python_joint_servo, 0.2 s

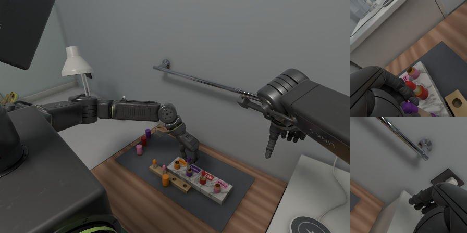R joints 120 49 -110 112 -104 69 -113, 542 -175 1133, 0 0 -100, 100 0 0, 81, tips 13 -10 103, 18 89 104, 3 90 105, -11 90 102, -24 88 86. L joints 61 41 -74 89 91 -55 -38, 532 108 895, -1 0 -100, -26 97 0, 7, tips 13 -31 104, 20 -51 105, 5 -51 105, -8 -34 49, -18 -33 44. Torso joints 757. Base. Camera 79 -296 1478, 58 61 -54, 72 -70 -1
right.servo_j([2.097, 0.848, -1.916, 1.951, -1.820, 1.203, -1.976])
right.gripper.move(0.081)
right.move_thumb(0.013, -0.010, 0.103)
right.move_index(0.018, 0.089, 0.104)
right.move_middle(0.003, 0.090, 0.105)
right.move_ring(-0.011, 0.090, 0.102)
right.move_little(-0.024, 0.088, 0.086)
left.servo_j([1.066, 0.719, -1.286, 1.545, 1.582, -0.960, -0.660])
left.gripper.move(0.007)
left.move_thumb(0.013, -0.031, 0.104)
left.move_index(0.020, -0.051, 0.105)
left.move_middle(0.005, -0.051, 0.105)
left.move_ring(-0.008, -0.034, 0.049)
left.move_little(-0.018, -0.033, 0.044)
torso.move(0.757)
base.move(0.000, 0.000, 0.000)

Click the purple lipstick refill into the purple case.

right.servo_j([2.098, 0.849, -1.916, 1.954, -1.820, 1.203, -1.975])
left.servo_j([1.068, 0.699, -1.285, 1.517, 1.580, -0.958, -0.670])
left.gripper.move(0.000)
left.move_thumb(0.014, -0.044, 0.099)
left.move_index(0.019, -0.045, 0.103)
left.move_middle(0.004, -0.044, 0.102)
left.move_ring(-0.008, -0.034, 0.048)
